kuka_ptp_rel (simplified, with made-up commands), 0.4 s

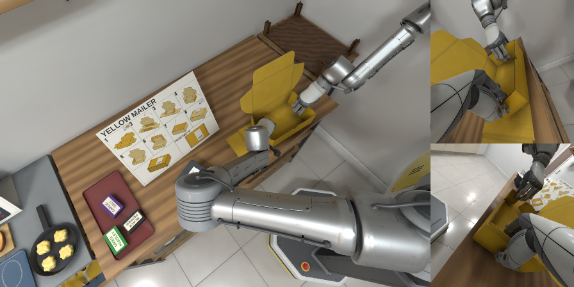R joints 68 54 -116 108 36 -9 17, 511 -147 29, 10 -4 -99, 7 100 -3, 15, tips 17 37 133, 25 68 134, 7 69 134, -11 68 131. L joints 60 54 -107 112 7 -20 56, 506 103 55, 9 -2 -100, -38 92 -5, 0, tips 17 -43 134, 25 -57 135, 6 -56 135, -12 -55 132. Torso joints 838. Base. Camera 258 496 916, 37 -22 -90, -59 -80 -5

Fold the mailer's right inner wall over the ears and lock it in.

R: PTP_REL {A1 -0.14, A2 0.11, A3 0.17, A4 0.17, A5 -0.18, A6 -0.18, A7 0.03}
R: GRIP(0.3)
R: SET_thumb({thumb_x -0.9, thumb_y 2.5, thumb_z -1.1})
R: SET_index({index_x -0.1, index_y -1.2, index_z 0.1})
R: SET_middle({middle_x 0.1, middle_y -1.2, middle_z 0.2})
R: SET_ring({ring_x 0.0, ring_y -1.1, ring_z 0.0})
L: PTP_REL {A1 -0.11, A2 0.07, A3 0.08, A4 0.15, A5 -0.13, A6 -0.13, A7 -0.01}
L: GRIP(0.9)
L: SET_thumb({thumb_x -1.5, thumb_y 8.6, thumb_z 1.5})
L: SET_index({index_x 2.0, index_y -7.5, index_z 2.5})
L: SET_middle({middle_x -0.2, middle_y -4.1, middle_z 1.1})
L: SET_ring({ring_x -0.2, ring_y -4.0, ring_z 1.0})
